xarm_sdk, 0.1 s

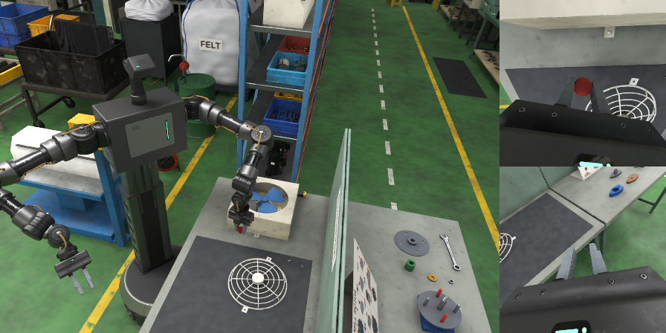R 536 -469 238, 82 7 -57, 8 -100 0, 26. L 519 218 97, -1 0 -100, 92 40 -1, 29. Base. Camera 1466 -517 1363, -62 51 -60, 61 79 4
right.set_servo_cartesian([535.8, -468.8, 237.9, 179.9, -55.1, 5.0])
right.set_gripper_position(200)
left.set_servo_cartesian([519.3, 218.0, 96.6, -179.6, -0.3, 113.7])
left.set_gripper_position(227)
base.move(0.0, 0.0, 0.0)

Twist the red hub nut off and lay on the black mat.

right.set_servo_cartesian([535.8, -468.7, 237.9, 179.9, -55.1, 5.0])
left.set_servo_cartesian([534.6, 184.6, 54.5, -179.9, 0.1, 95.7])
left.set_gripper_position(0)
base.move(-0.1, 0.0, 0.0)
